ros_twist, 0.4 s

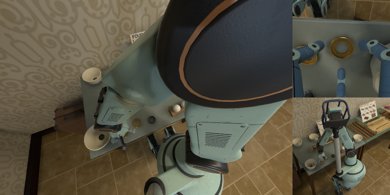R 169 274 44, -1 0 -100, 45 89 -1, 73, tips 0 -44 147, 39 22 147, -39 22 147. Base. Head -22 62. Camera 36 185 625, 44 -18 -88, -38 -93 0

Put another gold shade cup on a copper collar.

twist: {linear: {x: 0.000, y: -0.001, z: -0.063}, angular: {x: 0.00, y: 0.00, z: 0.00}}
gripper: {position: 0.058}
thumb: {thumb_x: 0.000, thumb_y: 0.013, thumb_z: 0.000}
index: {index_x: -0.009, index_y: -0.004, index_z: 0.000}
middle: {middle_x: 0.012, middle_y: -0.005, middle_z: 0.000}
cmd_vel: {linear: {x: 0.000, y: 0.000}, angular: {z: 0.000}}
head: {pan: 0.00, tilt: 0.00}
